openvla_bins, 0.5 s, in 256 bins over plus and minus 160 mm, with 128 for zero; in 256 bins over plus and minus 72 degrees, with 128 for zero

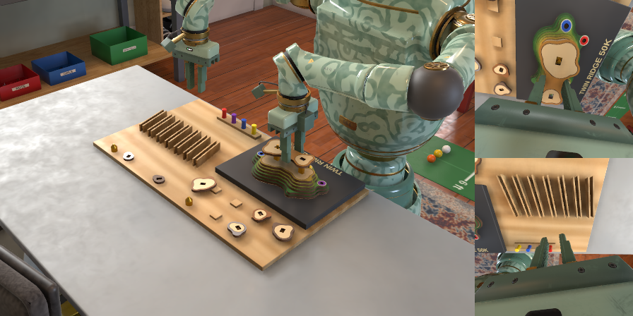R -105 -185 1360, -3 83 56, -85 -32 42, 22. L 122 -12 1183, 4 82 57, 72 -42 55, 32. Base. Camera 755, 3 -83 -56

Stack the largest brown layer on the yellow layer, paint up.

128 128 128 128 128 128 52 128 135 132 132 127 131 0 128 128 128
